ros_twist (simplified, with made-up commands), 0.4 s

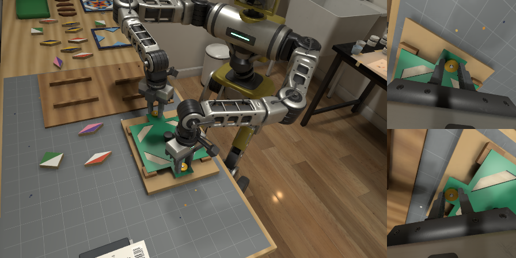R 434 -122 58, 0 0 -100, -14 99 0, 29. L 567 97 57, 0 0 -100, 97 -24 0, 29. Base. Camera 1027 354 725, -64 -34 -69, -56 82 12

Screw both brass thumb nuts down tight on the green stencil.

right_twist: {linear: {x: -0.001, y: 0.000, z: -0.006}, angular: {x: 0.00, y: -0.02, z: -2.25}}
right_gripper: {position: 0.021}
left_twist: {linear: {x: 0.000, y: 0.000, z: -0.004}, angular: {x: 0.00, y: 0.00, z: -2.22}}
left_gripper: {position: 0.021}
cmd_vel: {linear: {x: 0.000, y: 0.000}, angular: {z: 0.000}}
